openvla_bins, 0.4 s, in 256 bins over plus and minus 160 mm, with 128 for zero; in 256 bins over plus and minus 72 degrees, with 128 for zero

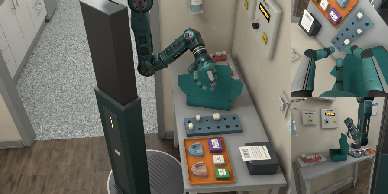R 295 -48 1442, 31 88 35, -19 -30 94, 30, tips 0 -23 152, 20 12 152, -20 12 152. Base. Camera 1135, -7 -77 -63

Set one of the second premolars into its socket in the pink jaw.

109 190 175 146 112 127 52 128 128 128 128 128 128 128 128 128 128 128 128
